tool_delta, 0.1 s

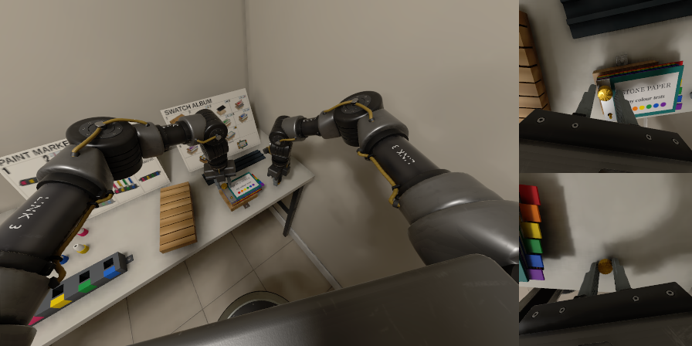R 84 632 504, 1 100 0, 60 0 80, 24. L -146 573 435, 0 100 0, 98 0 19, 34. Base. Head -12 49. Camera 1447, 0 75 66, 100 0 0

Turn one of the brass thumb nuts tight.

R500500500500500500494 L500499501501500513469
